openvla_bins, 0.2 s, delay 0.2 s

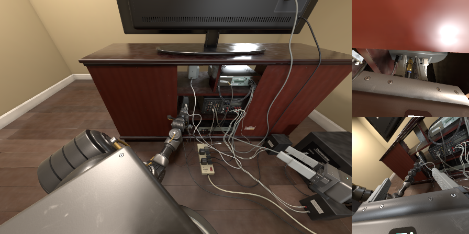R 345 112 362, -51 -51 69, 79 4 62, 110. L 67 -55 907, 24 -53 81, 26 -77 -58, 20. Head 45 41. Camera 812, 0 -75 -66

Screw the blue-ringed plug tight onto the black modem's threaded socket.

128 128 128 128 128 128 255 128 129 129 139 151 102 42 128 128
